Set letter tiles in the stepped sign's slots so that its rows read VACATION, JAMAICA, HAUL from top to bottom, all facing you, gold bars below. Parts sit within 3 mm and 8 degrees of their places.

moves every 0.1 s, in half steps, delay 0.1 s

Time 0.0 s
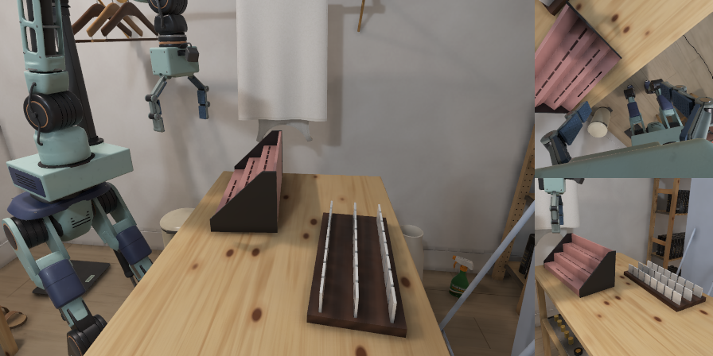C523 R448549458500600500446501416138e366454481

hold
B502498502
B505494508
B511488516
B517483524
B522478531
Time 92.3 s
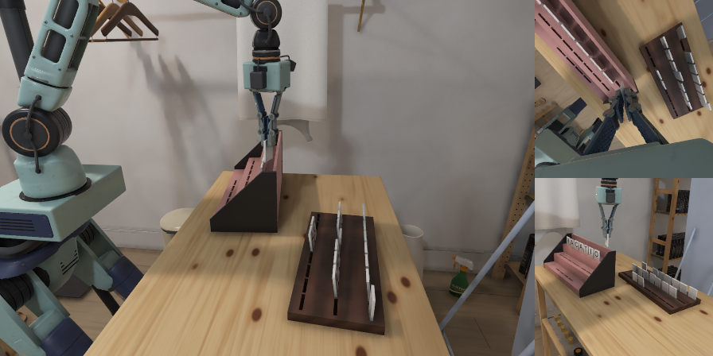C523 R499559454500600503592501461004e416464442

R476556500502452500500
R486556501502470500500
R494548500502486498500
R500532500500496498500
R500518500500498500500
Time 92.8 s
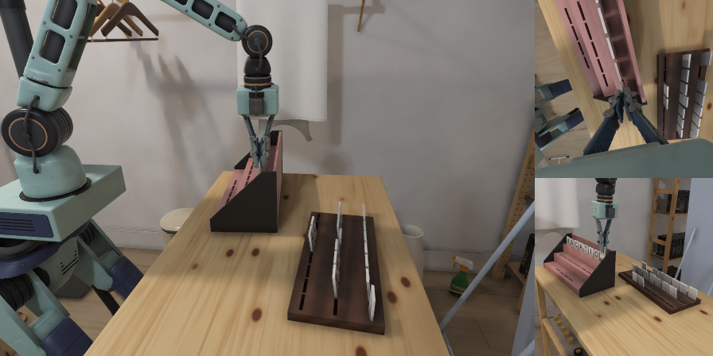C523 R494573454500600504600501493004e416464440

hold
R500502500
hold
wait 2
R500506498500500498500
R500512498502500498500
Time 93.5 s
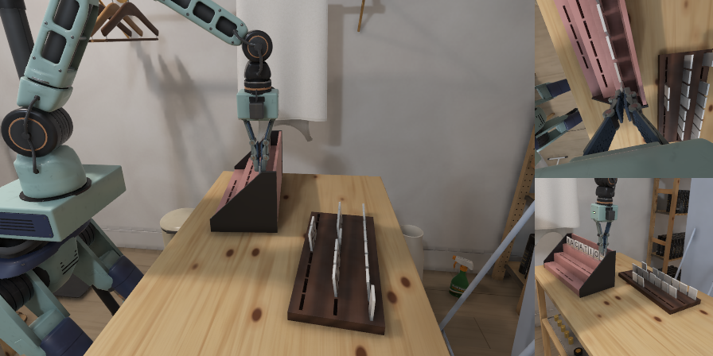C523 R494574454499600504600501493004e417464440

R498516498502500498500
R500518500
R500518500
R500518500
hold
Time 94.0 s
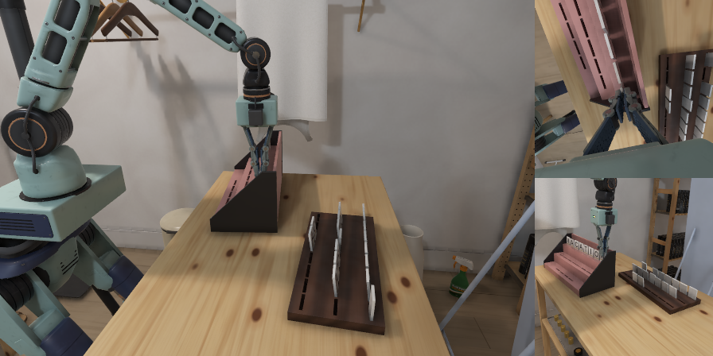C523 R494579453501600505600499493004e418465440

hold
R500504500500500500510
R500504500500500500509
hold
hold
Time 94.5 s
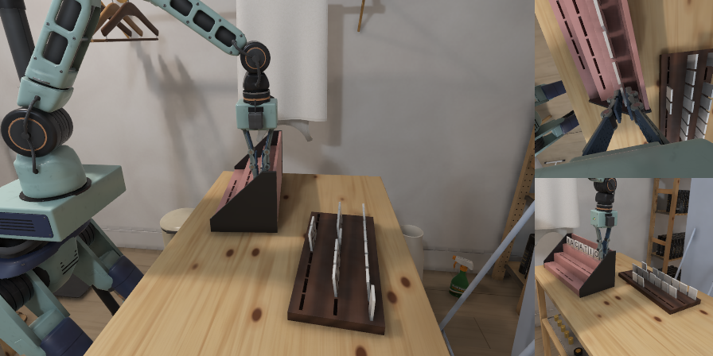C523 R494580453501600504600499493015e418465440

hold
R500498500
R500496500
R500488500
R500478500
R500462500500504500500
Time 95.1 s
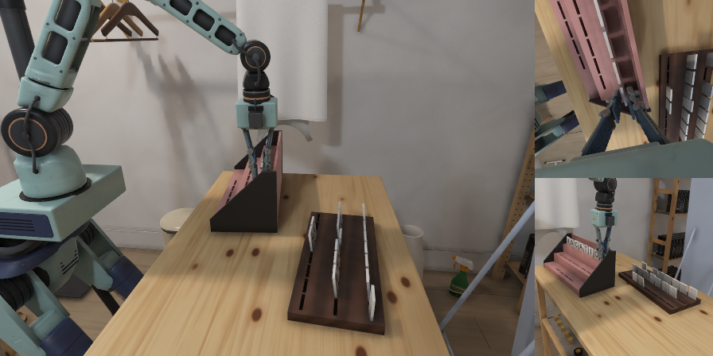C523 R494579453501600505600499493015e418465440

R504448500500510500500
R520446495500530502500e495498510
R535458489498552504500
R545478489498568504500
R549496486498580502500
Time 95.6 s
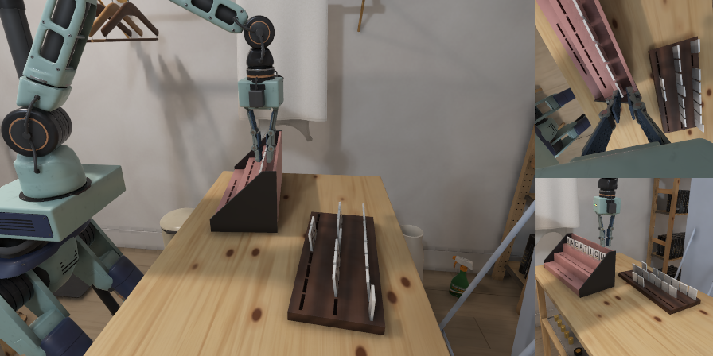C523 R498567452501600504596500471015e416464441

R547508487498586502500
R545514489498584502500
R543518489498584500500
R541520489498586500500
R541522489500586500500
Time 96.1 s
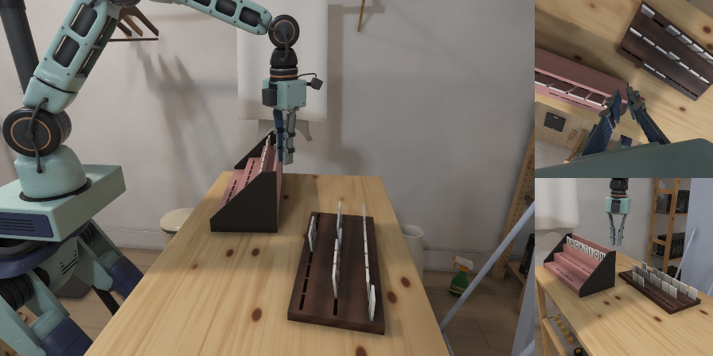C523 R511568449501600501548501412015e427471446

R541524489500584500516
R541526489498586500500
R539526489498586498500
R539528491498584498500e534544524
R541530489498584498500
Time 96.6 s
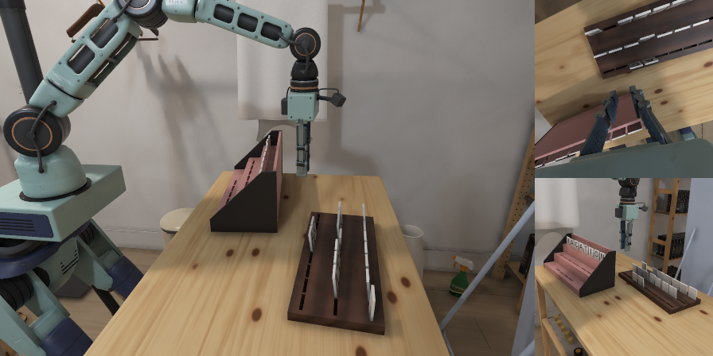C523 R522575446501600500468500405031e437481451

R541532489498586498500
R541532487498584496500
R543536487498584496500
R547540489500584496500
R549544486500582496500
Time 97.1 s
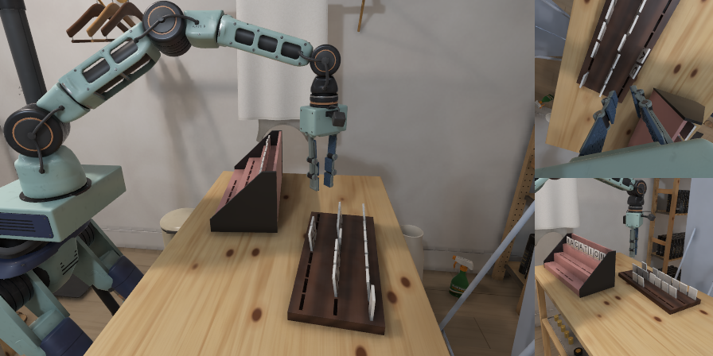C523 R534584443501600497410500457031e447496454

R547544487498574496500
R537542489498558496500
R528536492500542496500
R516526495500524498500
R506518498500508498500
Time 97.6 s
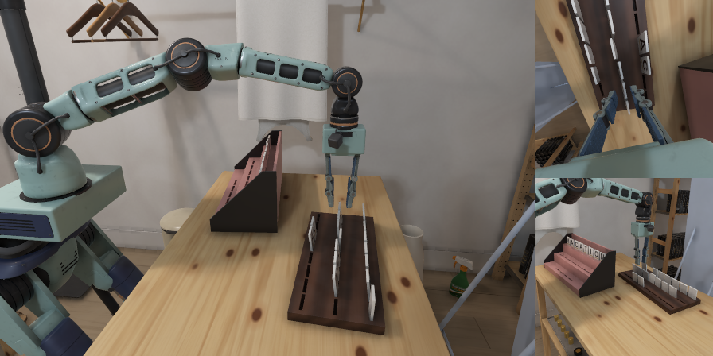C523 R545595441501600495402502518031e457514451

hold
hold
hold
hold
hold
R500510500
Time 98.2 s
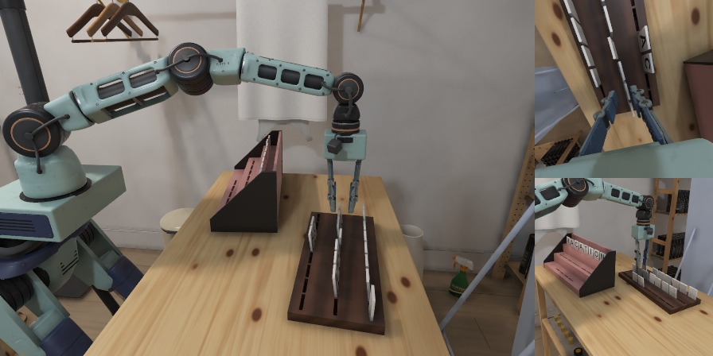C523 R545597440502600495402503521031e457516450

R500520502
R500528502
R500528500
R500522500
R500514500502500502469
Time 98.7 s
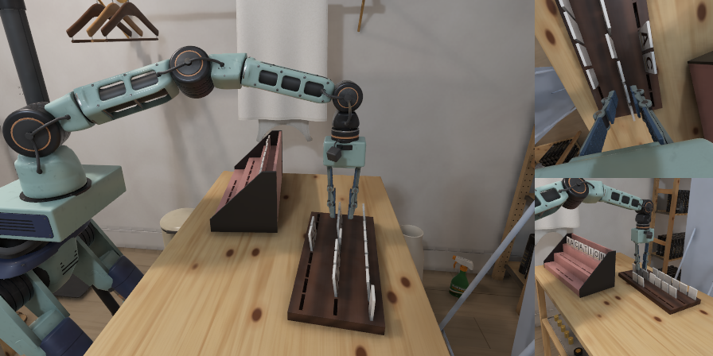C523 R545602441502600495402503521031e458518451

hold
R500502500500500500500
hold
hold
hold
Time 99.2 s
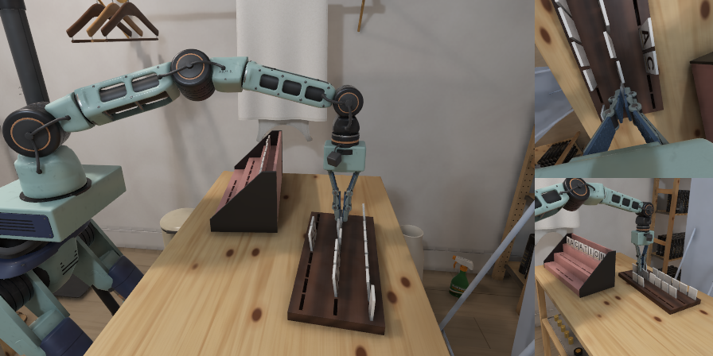C523 R545604441501600496402502521004e458519451

hold
R500496500
R500494500
R500486500
R500476500
